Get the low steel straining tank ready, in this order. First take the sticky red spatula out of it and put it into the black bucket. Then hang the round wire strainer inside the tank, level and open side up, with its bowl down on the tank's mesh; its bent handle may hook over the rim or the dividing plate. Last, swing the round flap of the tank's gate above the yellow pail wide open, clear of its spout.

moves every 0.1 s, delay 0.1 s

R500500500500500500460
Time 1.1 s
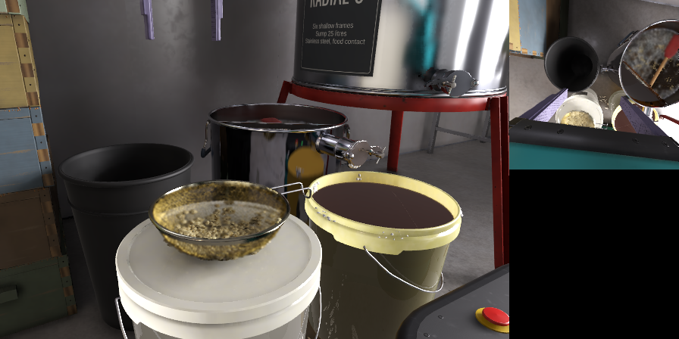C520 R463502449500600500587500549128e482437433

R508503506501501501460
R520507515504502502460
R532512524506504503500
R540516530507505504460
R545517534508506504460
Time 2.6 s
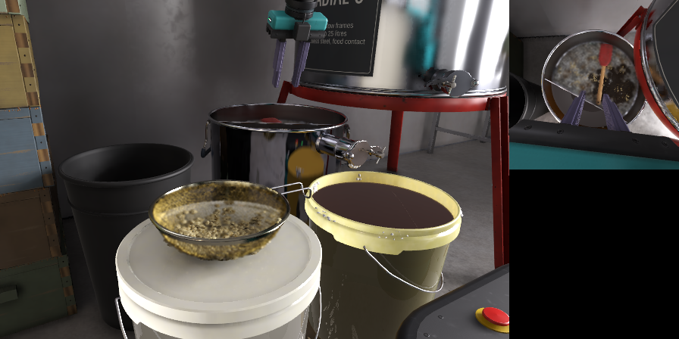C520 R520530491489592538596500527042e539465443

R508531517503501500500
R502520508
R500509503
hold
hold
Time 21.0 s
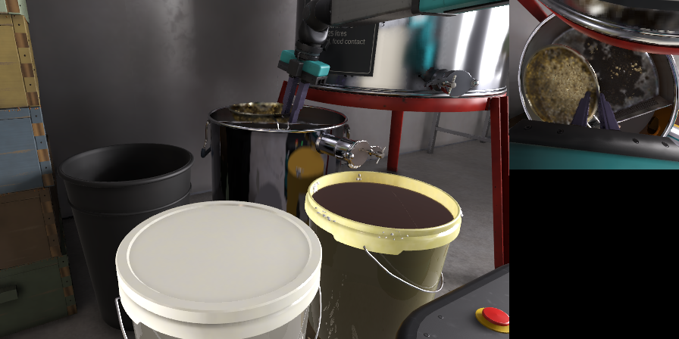C520 R523554503480596519570528434028e547484467

hold
hold
R503487497
R506474494
R510463491
R515461488499501499500
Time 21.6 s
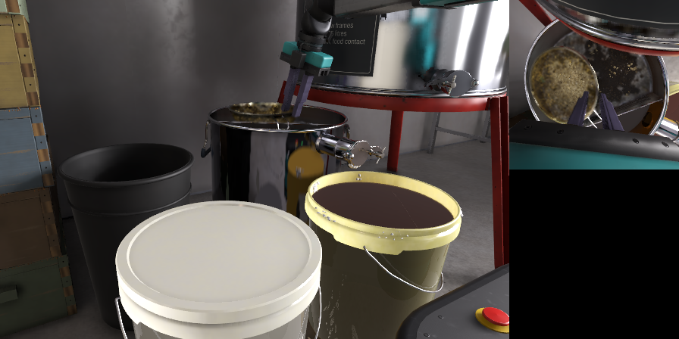C520 R525547501480596519570528434028e549480466

R526465479497502498500
R536473470496504496500
R542484464495505495500
R545494461495505495500
R547504461494505494500
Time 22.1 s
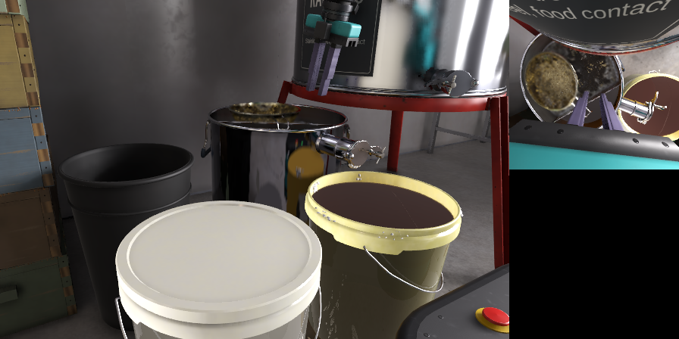C520 R541533486486598514567520429028e559465455

R546509461494506494500
R545513461493506494500
R544517462493506494500
R540524465494505495500
R535528470495504496500
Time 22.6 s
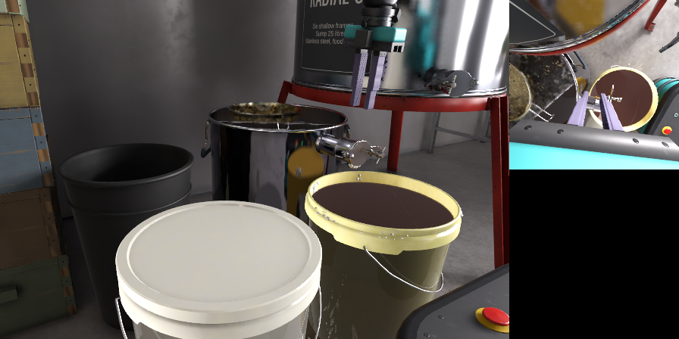C520 R564539465497600504561505421028e574468440

R524529480496503497500
R511525491
R503516498
hold
hold
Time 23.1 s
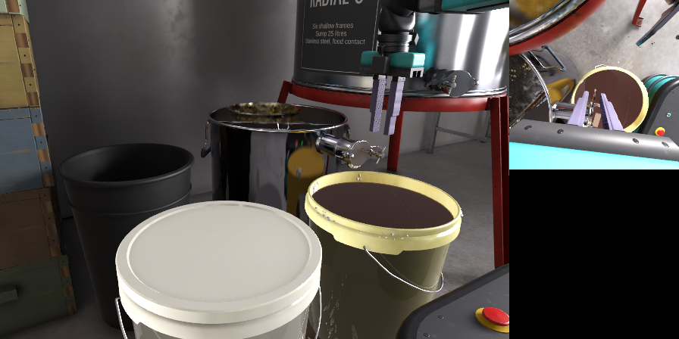C520 R573551457500600500558500418028e580479434

R500500500
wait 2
R500509500
R500518499
R500523498
R500522498
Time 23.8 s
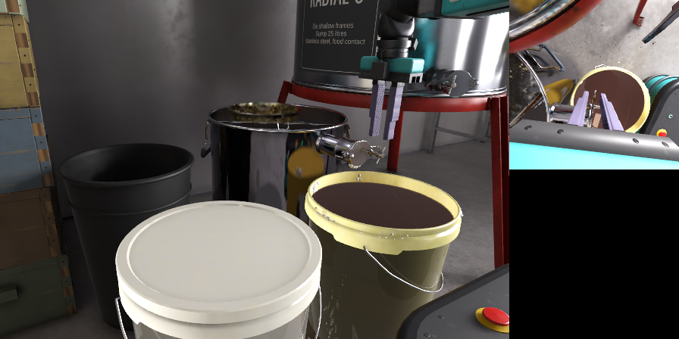C520 R573555457500600500558500418028e580482434

R500519499
R501515499
R501509499
hold
hold
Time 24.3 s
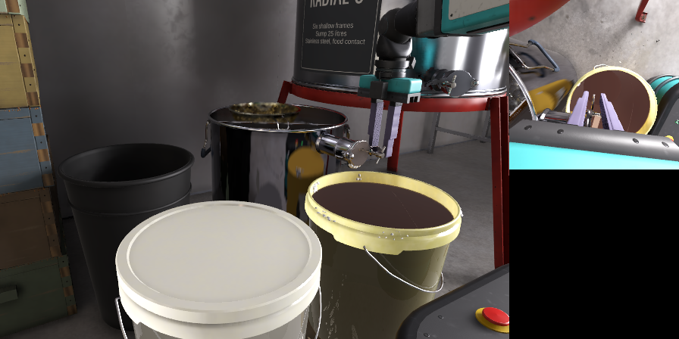C520 R573564457500600500558500418028e581490433

R500500500500500500472
hold
hold
hold
hold
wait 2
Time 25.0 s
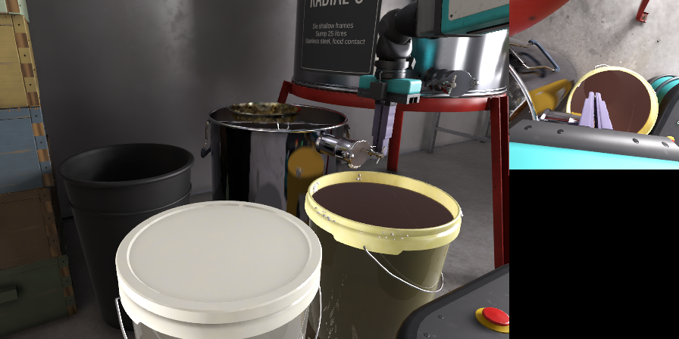C520 R573564457500600500558500418004e580490433

hold
R499488498499500501500
R498476497497500503500
R495470495496499505500
R492471493496499505500
R489472491496499505500
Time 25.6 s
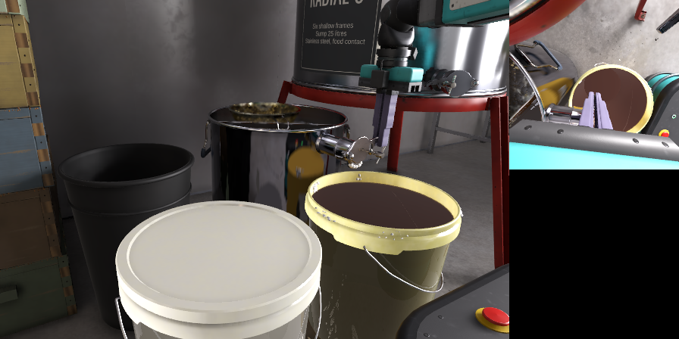C520 R572557456497600498557500418004e581484434

R487472489496499506500
R484474487495499506500
R482476485495499506500
R479479483495500506500
R477483482495500506500
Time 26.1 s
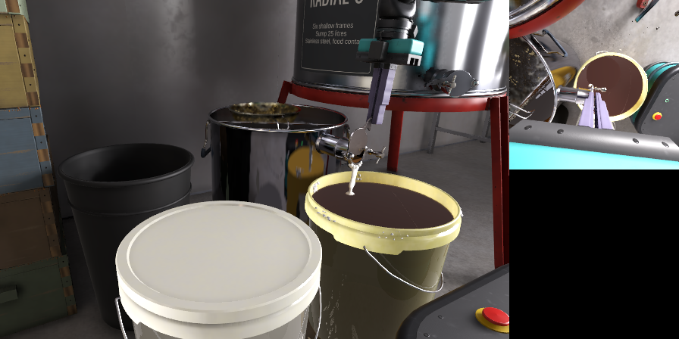C520 R565543451490599493557500418004e580473432

R476487481494500507500
R476491481495499507500
R479495483496499506500
R483497486496500504500
R490499491
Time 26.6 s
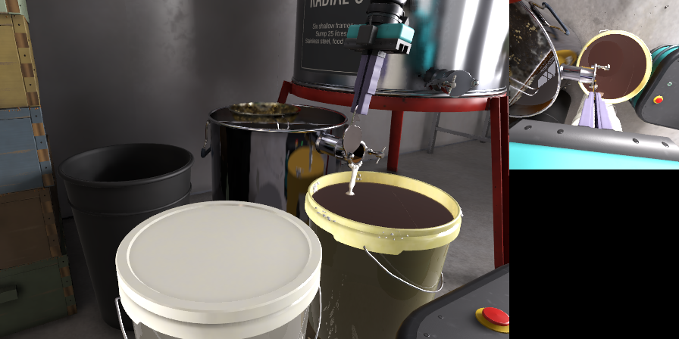C520 R554538443482597487557500418004e575469429

R496499495
hold
hold
R500498500500500500500
hold
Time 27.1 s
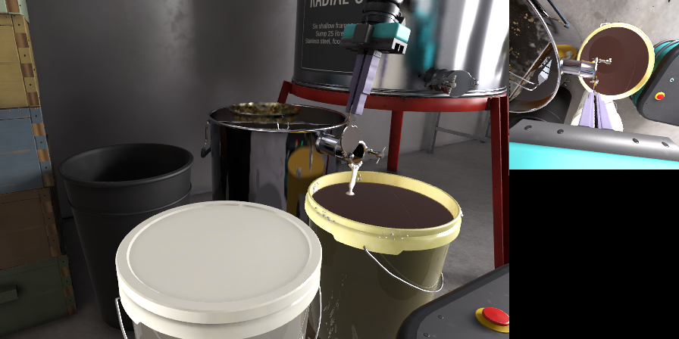C520 R551537442480597486558500418004e574469428

hold
hold
R500500500500500500516
hold
hold
hold
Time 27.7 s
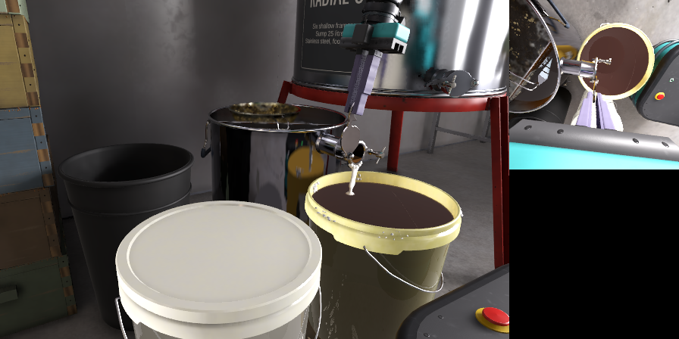C520 R551537441481597486558500418019e574469428

hold
hold
R502490501499500501540
R504479502498500502540
R506471504499500501539
R506470504
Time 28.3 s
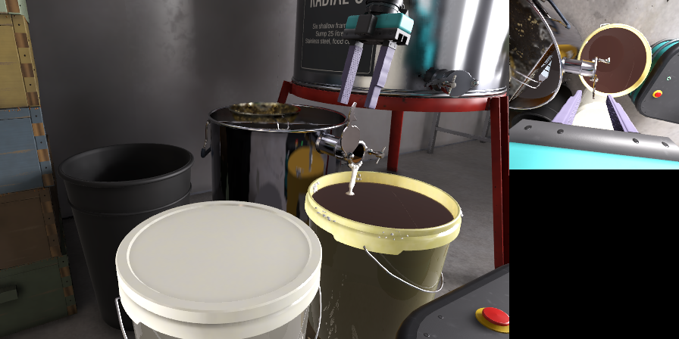C520 R552532442479597485557500418070e575466429

R506473504
R505478504
R503488502
hold
R500500500
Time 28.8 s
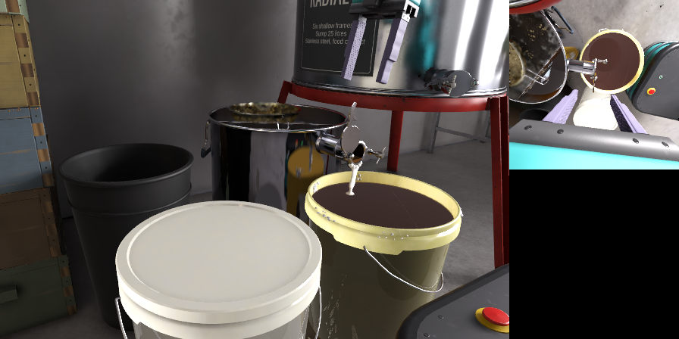C520 R555521444479597485558500418080e577456431

hold
hold
hold
hold
hold
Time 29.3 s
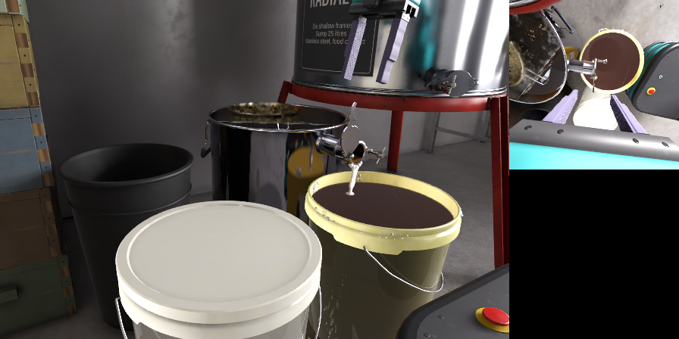C520 R555521444479597485558500418080e577456431

hold
hold
hold
hold
hold
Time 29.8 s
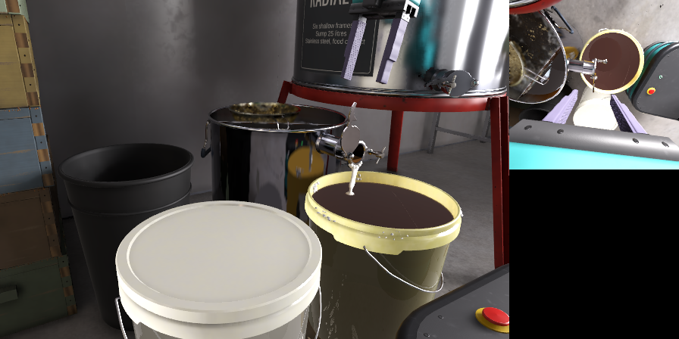C520 R555521444479597485558500418080e577456431

done
